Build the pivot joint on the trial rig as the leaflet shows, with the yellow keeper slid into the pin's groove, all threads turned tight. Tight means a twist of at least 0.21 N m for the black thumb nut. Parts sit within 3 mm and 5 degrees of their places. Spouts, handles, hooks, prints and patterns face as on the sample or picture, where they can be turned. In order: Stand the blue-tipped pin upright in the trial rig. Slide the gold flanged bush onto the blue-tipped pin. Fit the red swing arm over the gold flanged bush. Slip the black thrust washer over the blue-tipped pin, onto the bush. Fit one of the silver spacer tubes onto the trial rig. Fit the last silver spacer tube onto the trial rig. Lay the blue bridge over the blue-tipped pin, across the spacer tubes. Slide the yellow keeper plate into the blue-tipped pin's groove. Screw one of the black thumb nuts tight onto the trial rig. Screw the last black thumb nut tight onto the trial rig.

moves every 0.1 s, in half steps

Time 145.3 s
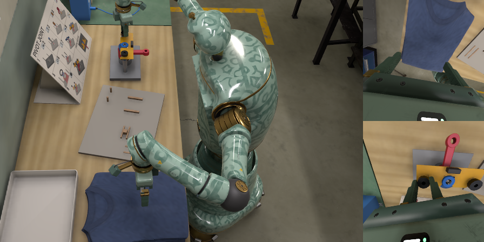C550 R459809630501600500527500404030e519772665 L490788418500600500485500599110e555757395

R500500494500568502500
R500500494500528502500
hold
hold
R500498498500500500500
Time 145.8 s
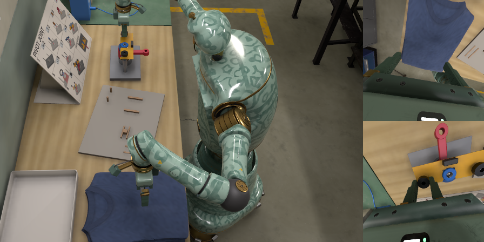C550 R459809630501600500506500400030e519771665 L490787418500600500485500599110e555757395

hold
hold
R500498498
R500498500
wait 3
R500500498500492500510
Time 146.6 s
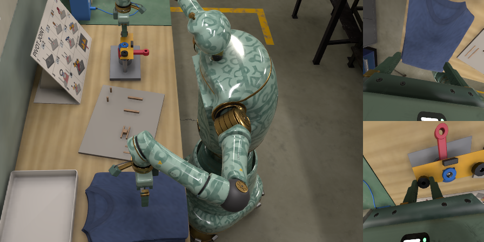C550 R459809630501600500506500400030e519771665 L490788417500600500485500599110e555757395

R500500496500452502509
R500500496500412500500
R502500498500390500500
R502500500500386500500
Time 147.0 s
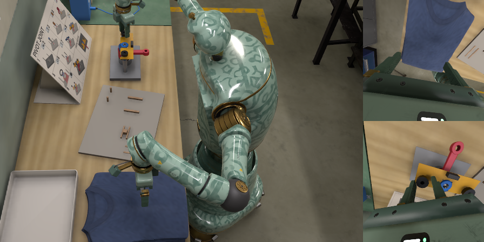C550 R459809630500600500564500423039e519771665 L490788417500600500485500599110e555757395

R502500500500386500500
R500498500500386500500
R500498500500384500500
R500498500500384500500
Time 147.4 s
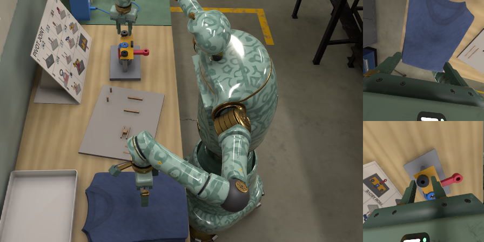C550 R459809630500600500600500495039e519771665 L490788417500600500485500599110e555757395

R502500500500386500500
R502500500500386500500
R502498502500386500500
R500498502500386500500
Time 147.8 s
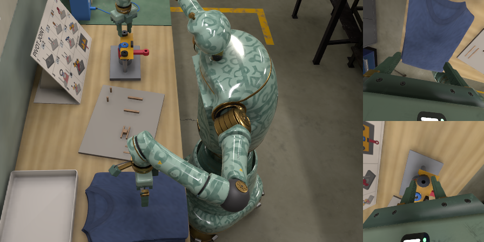C550 R459809630500600500578500562039e519771665 L490788417500600500485500599110e555757395

R500500500500386500500
R500500500500384500500
R502498500500384500500
R502498500500386500500
